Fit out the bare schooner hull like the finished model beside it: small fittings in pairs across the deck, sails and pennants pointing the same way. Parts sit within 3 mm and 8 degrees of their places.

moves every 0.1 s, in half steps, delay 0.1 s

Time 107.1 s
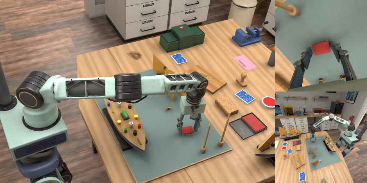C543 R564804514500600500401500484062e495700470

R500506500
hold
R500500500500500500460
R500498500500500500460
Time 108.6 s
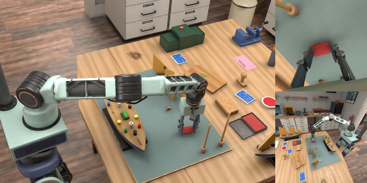C543 R564805514500600500401500484050e496701470

R486432506500492500500
R472418511500482500500
R452420519499470501500
R435432525499460501500
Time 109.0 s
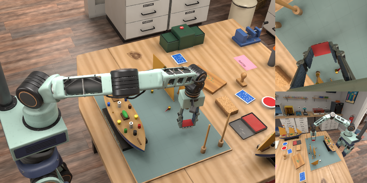C543 R561792515501600501403501477050e492692468

R422448532499450501500
R412462533500444503500
R408474534500442503500
R408480537501442501500
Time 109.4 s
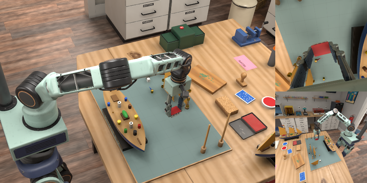C543 R544780522501600500417500444050e485680464

R405482540501442501500
R405482537500442503500
R406482536500440503500
R409484536500442503500e487488493
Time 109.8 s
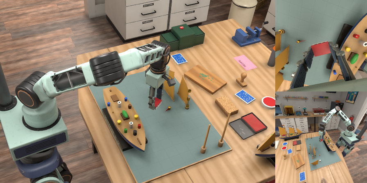C543 R523775530501600500449500414050e479673462

R408484537500442503500e493492496
R408484537500442503500e494492500
R405486537501440501500e496492504
R405490537500442500500e501496510
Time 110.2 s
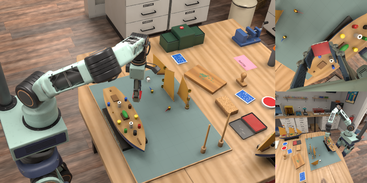C543 R503772538500600500491500400050e476670461

R412506536499446501500
R422526532500450503500
R446542522500466503500
R473546510501484501500
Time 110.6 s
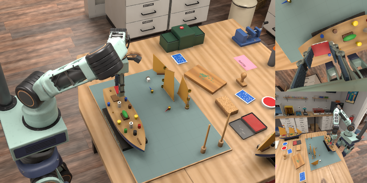C543 R484773546501600499533499406050e478670466

R490536504
R499522501
R499512501
R500504500500500500500
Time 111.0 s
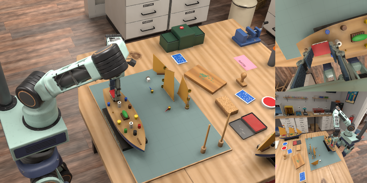C543 R480781547500600500540500408050e481673469

hold
hold
R500504500
R500510500
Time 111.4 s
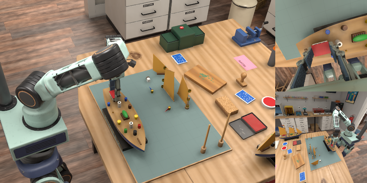C543 R480782547500600500540500408050e482673469

R500512500
R500510500
R499510499
R500510500
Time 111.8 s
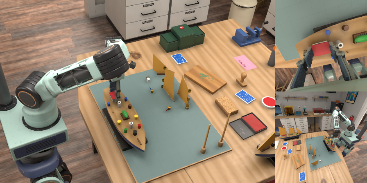C543 R480784547500600500540500408050e482674470

R500506500
hold
hold
R500500500
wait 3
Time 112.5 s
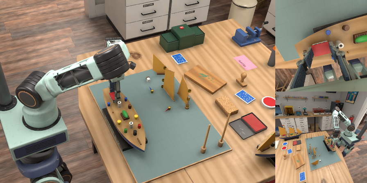C543 R480785547500600500540500408050e483674470

R500500500500500500510
hold
hold
hold
R500494500
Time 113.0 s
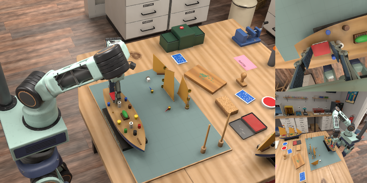C543 R480785547500600500540500408060e483674470

R500476500
R500452500
R501426499
R501406499499500499500e465468476
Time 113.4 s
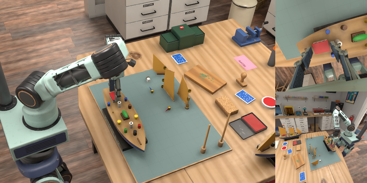C543 R480779547500600500540500408060e480671468

R501396499e465470476
R500396500500500500460e468474478
R501400501499500501460e470476484
R500410500499500501460e476480490
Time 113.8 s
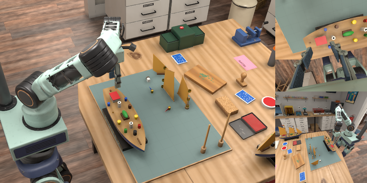C543 R480757547501600500540500408060e472664463

R500428500499500501466e482486493
R500452500e490492496
R500482500e499498499
R500502500e501500501
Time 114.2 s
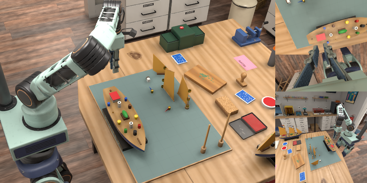C543 R480742547500600500540500408017e468661461

Re501502501
hold
R501500501501500501500
hold
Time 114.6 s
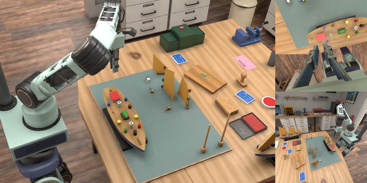C543 R480742547500600499540499408017e468661461

R501500499
hold
R501496499500502497500
R506488500501504496500
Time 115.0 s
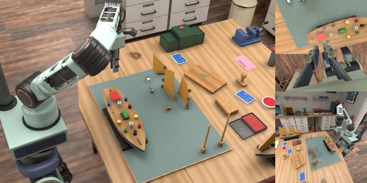C543 R480742547500600500540500408017e469662461

R511476500504504496500e480484494
R517464500506506494500e470476493
R520454500506510492500e460472491
R521446502507510487500e451468492
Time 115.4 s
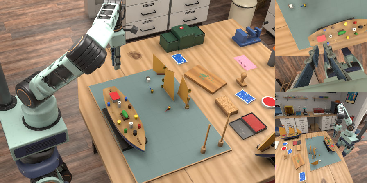C543 R483737547503600503537501407017e464658460

R523438503507510485500e443464494
R523430503507512485500e436460498
R521426504509512483500e428458503
R518424507507512482500e421458510
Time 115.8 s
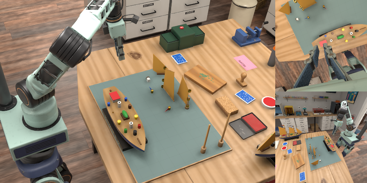C543 R487723547514599507529503404017e452651458

R515424513506512480500e419458523
R513428519504512482500e419460535
R511434526503510480500e419462546
R508442534502508482500e424466557
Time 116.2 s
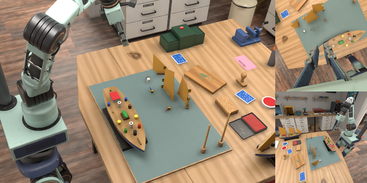C543 R491707550529595510521504402017e435642463

R505454542499508484500e431472570
R507470550497508486500e441478580
R511486554494506489500e454484584
R515502558494504491500e468490590
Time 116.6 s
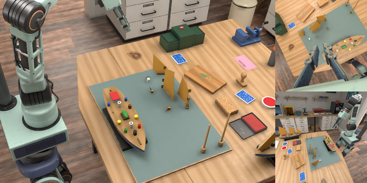C543 R492697559541591507515501401017e420635478

R519520562496502496500e482498593
R523536561494502500500
R529550555494502503500
R531562554496502504500e523514584
